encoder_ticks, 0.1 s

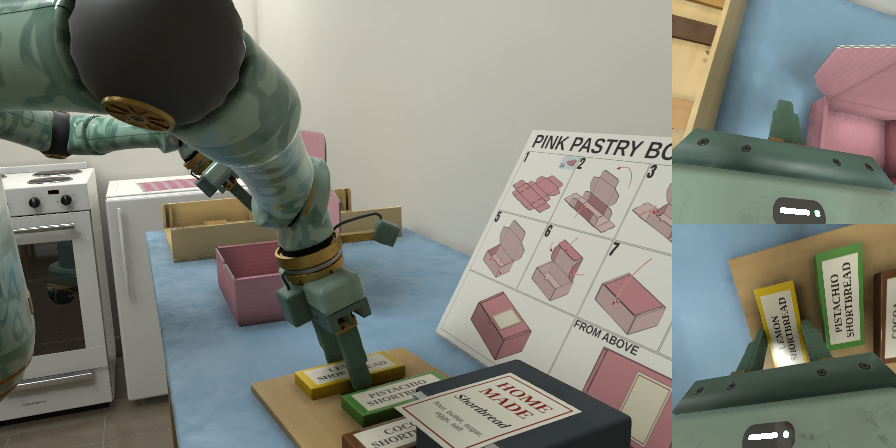R joints 101 66 -121 119 80 -69 86, 441 -320 27, 27 -2 -96, -6 -100 1, 47. L joints 71 52 -73 116 64 -79 77, 559 202 120, 65 -14 -75, -22 -98 0, 0. Torso joints 336. Base. Camera 122 -868 317, 49 85 -20, 86 -50 -4
3199,2796,673,3407,2964,1261,3026,47,2852,2639,1220,3365,2771,1153,2920,0,336,0,0,2048

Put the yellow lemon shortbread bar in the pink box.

3203,2798,674,3411,2968,1257,3026,45,2852,2639,1220,3365,2771,1153,2920,0,336,0,0,2048
